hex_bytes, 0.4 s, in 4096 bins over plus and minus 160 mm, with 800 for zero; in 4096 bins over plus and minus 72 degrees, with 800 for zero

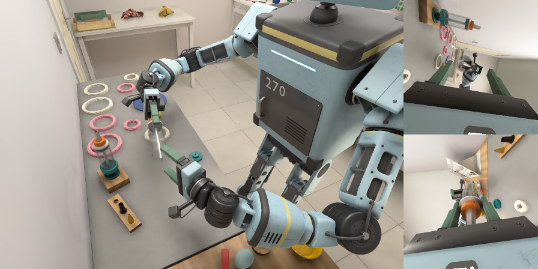R -153 478 598, 25 26 -93, -22 95 21, 48. L -99 487 454, -69 1 72, 0 -100 1, 80. Base. Camera 699, 0 65 76, 100 0 0

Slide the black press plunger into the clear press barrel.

8C47FB6956857A971E9DC8DB91E66B8167FD837462800800800
